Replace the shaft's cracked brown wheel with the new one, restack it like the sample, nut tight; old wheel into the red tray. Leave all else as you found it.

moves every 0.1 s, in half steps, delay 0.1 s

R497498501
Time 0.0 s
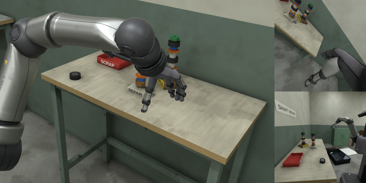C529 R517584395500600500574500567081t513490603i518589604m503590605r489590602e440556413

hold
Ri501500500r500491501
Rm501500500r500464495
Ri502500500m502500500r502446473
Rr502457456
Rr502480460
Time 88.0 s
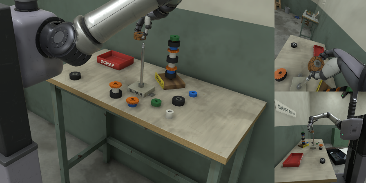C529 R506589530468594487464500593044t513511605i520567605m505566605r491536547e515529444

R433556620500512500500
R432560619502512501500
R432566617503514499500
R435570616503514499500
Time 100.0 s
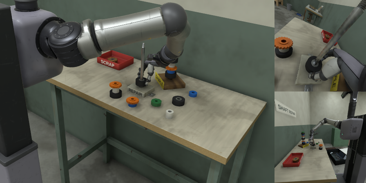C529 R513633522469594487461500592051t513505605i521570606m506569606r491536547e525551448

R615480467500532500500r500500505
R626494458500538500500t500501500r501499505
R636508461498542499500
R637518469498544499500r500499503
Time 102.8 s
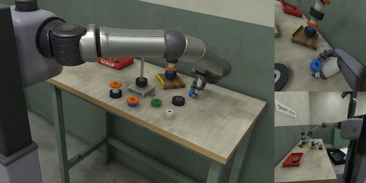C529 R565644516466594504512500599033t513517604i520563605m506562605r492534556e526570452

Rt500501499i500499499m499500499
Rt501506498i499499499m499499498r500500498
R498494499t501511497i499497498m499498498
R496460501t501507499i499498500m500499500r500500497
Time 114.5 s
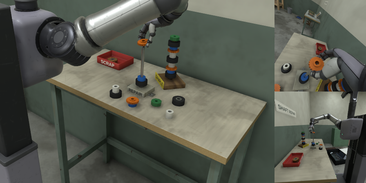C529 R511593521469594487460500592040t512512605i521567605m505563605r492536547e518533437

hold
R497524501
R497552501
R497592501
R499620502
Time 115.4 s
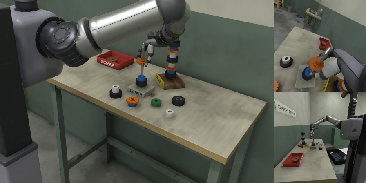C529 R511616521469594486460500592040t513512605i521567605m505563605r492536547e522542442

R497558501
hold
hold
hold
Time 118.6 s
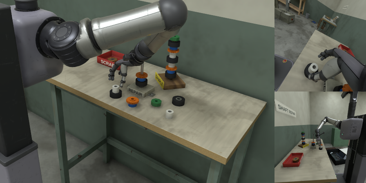C529 R484632509473594479439500579057t513504605i520574605m505574605r492534555e523546443

hold
R497500501500500500500
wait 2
R498512499t500504500i500496500m500496500
R498526499i500495500m500495500
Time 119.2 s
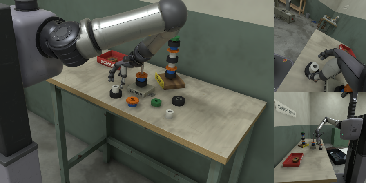C529 R484632509473594479438500579057t513504605i520574605m505574605r492534555e524546444

R498534499t500504500m500495500
R499532502t500504500i500496500m500495500
R497522501t500504500i500497500
Rt499500500i500499500m500499500
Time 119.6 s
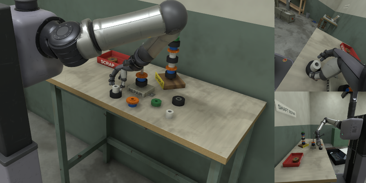C529 R484637509473594479438500579048t513508605i520569605m505569606r492534555e524549446

Rt500504500i500497500m500497500r500500499
Rt500502500i500499500m501500500r499500500
Rt500504500i500498500m500498500r499500500
Rt500501500i500501500m500501500r500500501
Rt500504500i500496500m500495500
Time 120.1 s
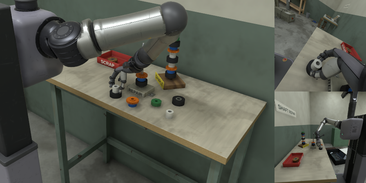C529 R484638509473594479438500579040t513513605i520566605m505566606r491534555e525550447

R498498499t500511500i500488500m500487500
R498496499t500512500i500488500
Rt500512500i500488500
Rt500501499i500498499m500498499
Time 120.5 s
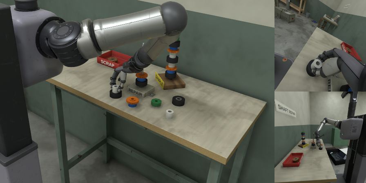C529 R484638509473594479438500579023t513521605i520556606m505556606r492534556e525550446

R498500499t501505498i499497499m500497498r500500499
R499496502t501510497i499496498m500495498r500500497
R499466502t501514497i499495499m500494498
R501430503t501513497i499494498
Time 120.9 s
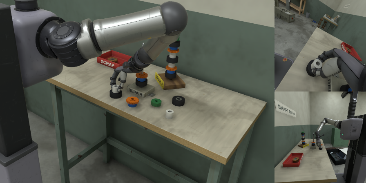C529 R484638509473594479438500579022t513521605i520555605m505555605r492534554e525550446

R509398505500506500500r500500498
R518380510500510500500m500494498r500500498
R531374516500516500500r500500498e480452443
R540374519500518500500
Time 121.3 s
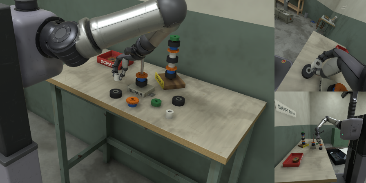C529 R487623510473594480441500581021t513521605i520555605m505555605r492534552e522543441

R545374522500522500500r500500498
R547374523500522500500
R549374524500522500500
R551380526500522500500r500501498
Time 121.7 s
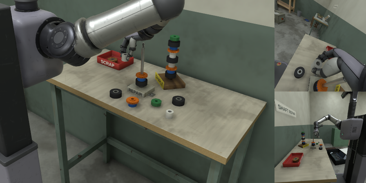C529 R494603513471594483451500587021t513521605i520555605m505555605r492534550e519536433

R556402528500520500500
R559430531500514500500
R563464532
R559490531500504500500r500501499
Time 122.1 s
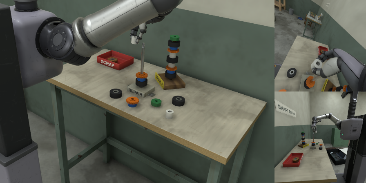C529 R503588517469594486460500591021t513521605i520555605m505555605r492535548e516531432

R543502524
R523504513
hold
hold
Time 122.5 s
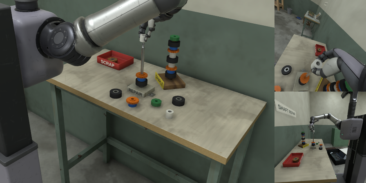C529 R510588521469594487461500592021t513521605i520555605m505555605r492536547e517532436

hold
R499504502
R499510502
R500516500
R498524499
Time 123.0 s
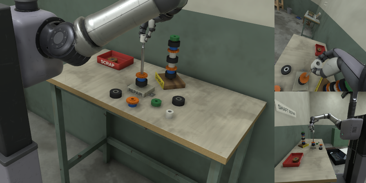C529 R510589521469594487461500592021t513521605i520555605m505555605r492536547e517533437

R498540499
R498558499
R497586501
R497610501
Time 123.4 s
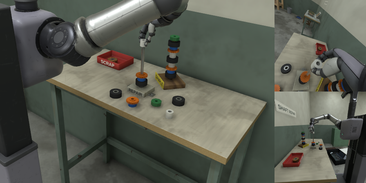C529 R510594521469594487461500592021t513521605i520555605m505555605r492536547e518534437

R498624499
R498626499
R498608499
R498582499
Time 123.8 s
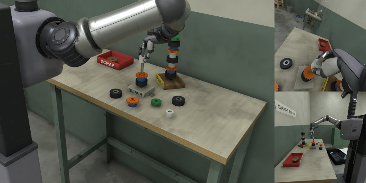C529 R510612521469594487461500592021t513521605i520555605m505555605r492536547e522541441

R498548499
hold
hold
hold
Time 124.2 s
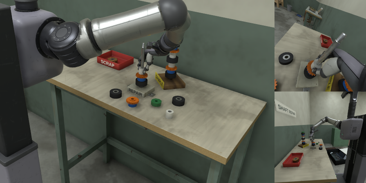C529 R510623521469594487461500592021t513521605i520555605m505555605r492536547e523546443

hold
Rt501506499i500497500m500497499
R497498501t500499500i500499500m500499500
Rt500498500i500501500m500502500
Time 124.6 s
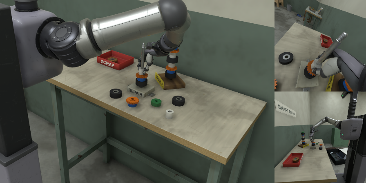C529 R510623521469594487461500592022t513521605i521556606m505555606r492536547e523546443

R499496502t500498500i500503500m500503500
R507470504t500497500i500504500m500504500
R515436507t500493500i500508500m500509500r500499502
R514400509500498500500t500486500i500515500m500516500r500499504
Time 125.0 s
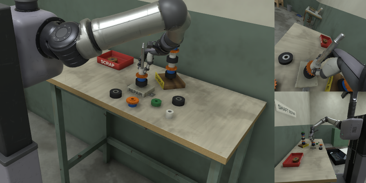C529 R511621521469594487461500592028t513518605i521559606m505558606r492536547e523545443

R507376504t500485500i499516500m500517500r500498505
R494364498498496499500r500499505
R476364488498494499500r500500504
R450376478500494500500r500500503e476456455
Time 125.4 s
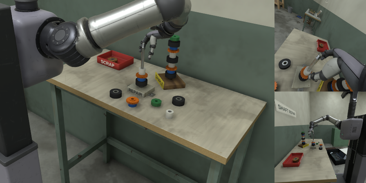C529 R512602522469594486460500591060t513503605i520576606m506576606r492534553e520539441

R423398464500494500500
R402436453500494500500
R387476446500494500500
R390526449500494500500
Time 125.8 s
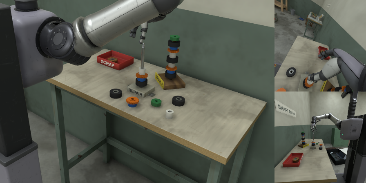C529 R501587516470594485457500590062t513502605i520576606m505577606r492534555e516532433

R403566455499492502500
R430600468
R454622479499494502500
R474634490500494500500
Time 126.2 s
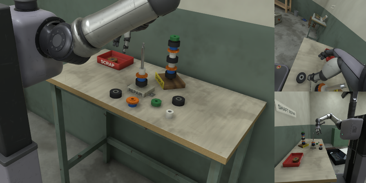C529 R487598510470594484453500588062t513502605i520576606m506577606r492534555e516532428

R487640496500494500500
R492642498500494500500
R496640499
R498630499501496498500
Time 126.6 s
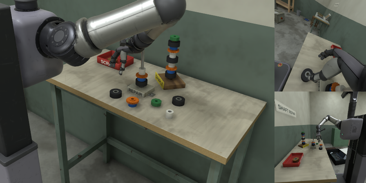C529 R484620509470594483451500587062t513502605i520576606m505577606r492534555e520539435

R498614499
R498578499501498498500
hold
hold
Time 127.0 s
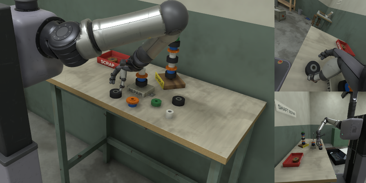C529 R484637509471594482449500586062t513502605i520576606m505577606r492534555e524548442

hold
R497500501
hold
R497502501
R497512501
R497526501
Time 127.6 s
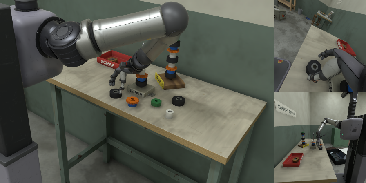C529 R484638509471594483449500586062t513502605i520576606m505577606r492534555e525549443

R499532502
R498532499
R498522499
hold
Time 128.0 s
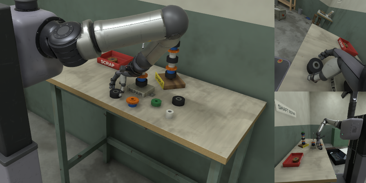C529 R484642509471594482449500586062t513502605i520576606m505577606r492534555e525552445

hold
hold
hold
Rt500507500i500493500m500492500
R500498500t500511500i500490500m500488500
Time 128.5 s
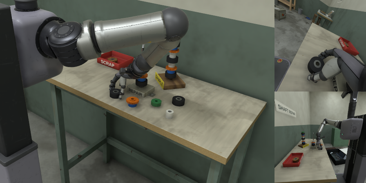C529 R484644509471594483449500586062t513502605i520576606m506577606r492534555e526553445

Rt500511500i500490500m500488500
Rt500510500i500490500m500489500
R497500501t500499500i500500499m500499500
R497494501t500504500i500499500m499498499
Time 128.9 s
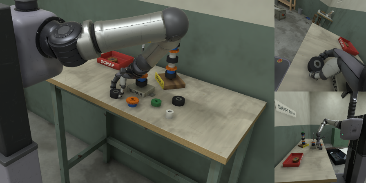C529 R485644509471594483449500586044t513509605i520566606m506566606r492534555e526553445

R497462501t501510499i500498499m499497498r500500498
R501422503t501513498i500496499m500495498
R511390505500502500500t501511499r500500497
R520370510500506500500t500512499i499493500m500493499
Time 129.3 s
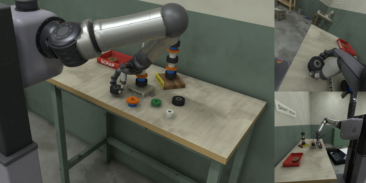C529 R485637509471594483449500586044t513511605i520567605m505566605r492534553e525550444

R533364516500508500500t500511499i499493500r500500498
R540362519500510500500r500500498
R543364522500510500500
R545364522500510500500r500500498e478464464
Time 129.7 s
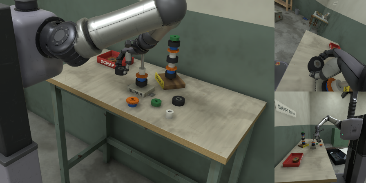C529 R490616512470594484453500588043t513510605i520566605m505566605r492534551e521540436

R545364524499510502500e479468473
R547368525500510500500r500501498e481470481
R552390527500510500500
R558420529500508500500
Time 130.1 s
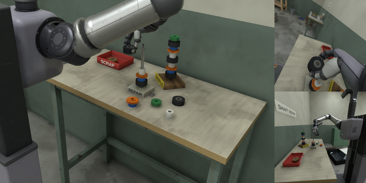C529 R498595515469594486458500591043t513510605i520566605m505566605r492534549e518534431

R563458532
R563486532t500512498r500501499
R545500524
R525502514
